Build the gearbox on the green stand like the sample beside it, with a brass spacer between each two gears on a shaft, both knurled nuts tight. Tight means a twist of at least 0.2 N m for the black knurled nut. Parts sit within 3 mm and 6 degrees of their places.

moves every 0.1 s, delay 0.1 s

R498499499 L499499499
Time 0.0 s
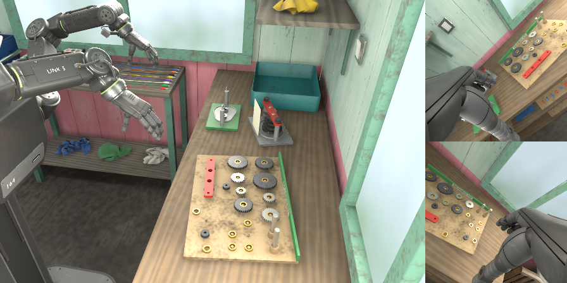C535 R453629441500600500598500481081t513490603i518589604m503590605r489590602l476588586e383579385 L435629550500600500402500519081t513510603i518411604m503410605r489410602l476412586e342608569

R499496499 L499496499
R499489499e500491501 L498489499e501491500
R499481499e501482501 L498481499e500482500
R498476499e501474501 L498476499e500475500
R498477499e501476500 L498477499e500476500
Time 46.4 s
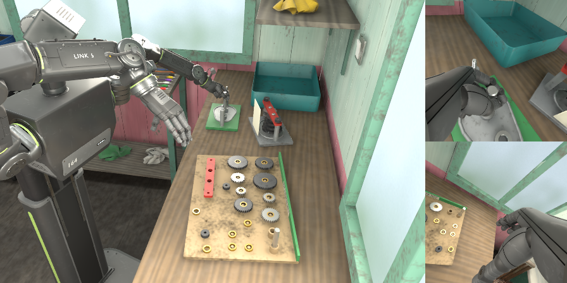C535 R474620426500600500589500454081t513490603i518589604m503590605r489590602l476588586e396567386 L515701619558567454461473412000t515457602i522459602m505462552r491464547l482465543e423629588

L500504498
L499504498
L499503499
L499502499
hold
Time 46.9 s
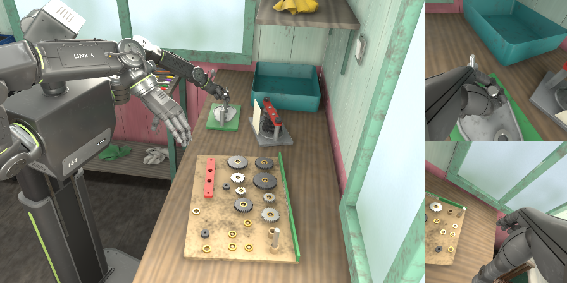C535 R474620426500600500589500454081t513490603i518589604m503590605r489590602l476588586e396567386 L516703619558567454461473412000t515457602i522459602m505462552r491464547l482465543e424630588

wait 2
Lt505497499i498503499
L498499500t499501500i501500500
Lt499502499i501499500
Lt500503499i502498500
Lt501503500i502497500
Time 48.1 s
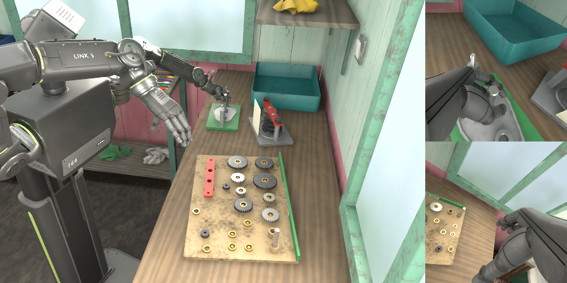C535 R474620426500600500589500454081t513490603i518589604m503590605r489590602l476588586e396567386 L516704619558567454461473412005t513472603i524446605m505464556r492465549l482466545e424630588

Lt500505501i494499500m500500503r500502503
Li497500500r500501503
Lt500501500i497500500m500500501l500500501
L498499499l500500501
L498498499r500500501
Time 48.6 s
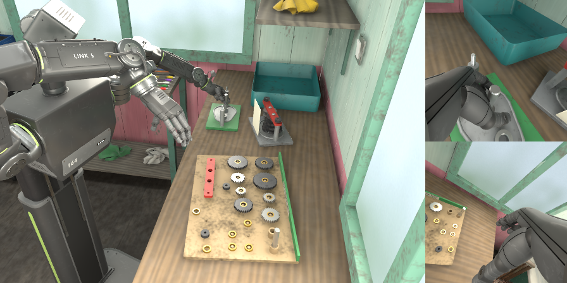C535 R474620426500600500589500454081t513490603i518589604m503590605r489590602l476588586e396567386 L516704619558567454461473412018t513482605i514440605m505464562r492467554l482467549e424630588

L497497500
L498495500r500499501
L498493500
L499487499
L499479499
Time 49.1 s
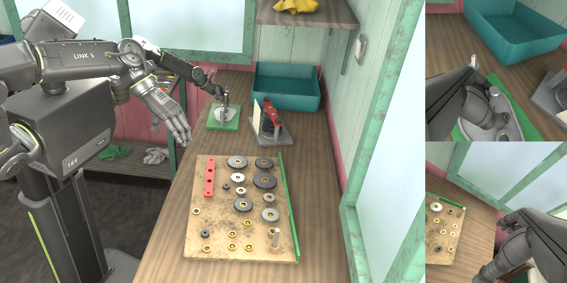C535 R474620426500600500589500454081t513490603i518589604m503590605r489590602l476588586e396567386 L515703619558567454461473412017t513482604i513440605m505464562r492466555l482467550e423630588

L499469498501500500500
L499460498502502502500
L499458499506505504500
L500463499510508507500
L501472498514511509500
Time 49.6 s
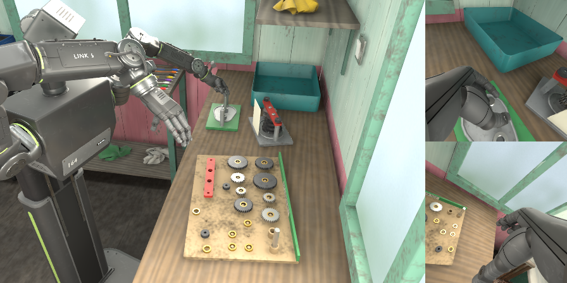C535 R474620426500600500589500454081t513490603i518589604m503590605r489590602l476588586e396567386 L515691619556570455461474412017t513482604i513440605m505464562r492466555l482467550e422620587

L501478498515511510500
L501483498513511509500
L501487498510508507500
L500491499507506505500e507490497
Le505493498
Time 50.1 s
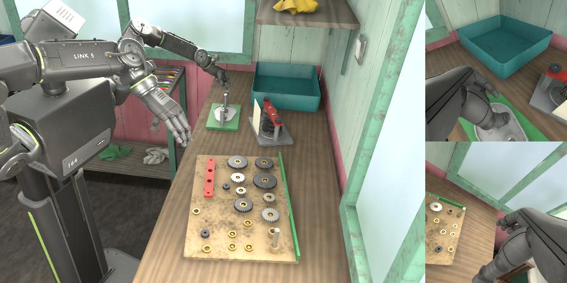C535 R474620426500600500589500454081t513490603i518589604m503590605r489590602l476588586e396567386 L515683619540583462451485414017t513482604i513440605m505464562r492466555l482467550e425611585

hold
hold
hold
hold
hold
Le494509503
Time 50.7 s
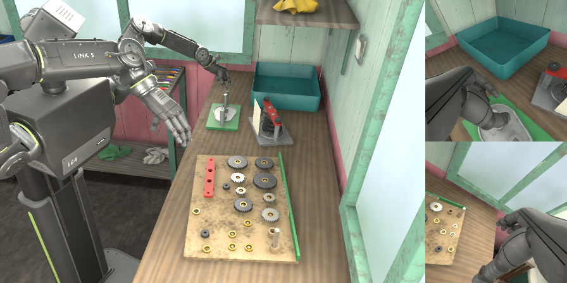C535 R474620426500600500589500454081t513490603i518589604m503590605r489590602l476588586e396567386 L515682619537585464449486415017t513482604i513440605m505464562r492466555l482467550e427609584

L498499499e489517506
Le486524508
Le484528508
Le483532507
Le486537507
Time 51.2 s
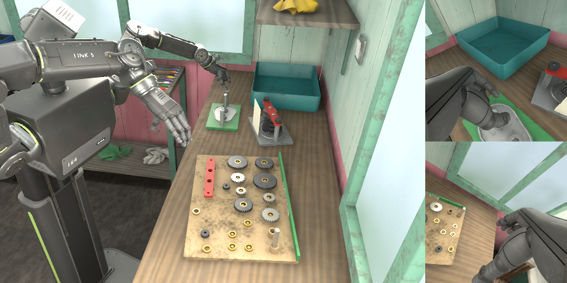C535 R474620426500600500589500454081t513490603i518589604m503590605r489590602l476588586e396567386 L515682619537585463449486415017t513482604i513440605m505464562r492466555l482467550e422614586

Le486539505
Le489541504
Re500499501 Le491540502
hold
hold
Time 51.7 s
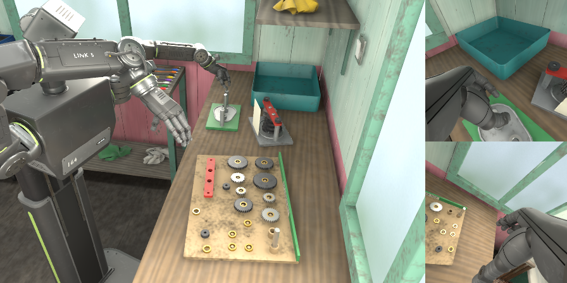C535 R474620426500600500589500454081t513490603i518589604m503590605r489590602l476588586e396567386 L515682619537585464449486415017t513482604i513440605m505464562r492466555l482467550e417630588

hold
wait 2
Lt500501500i500499500
Lt500506501i501493501m499499507
Lt500515501i502486501m499494523
Lt500523500i504477500m498472539
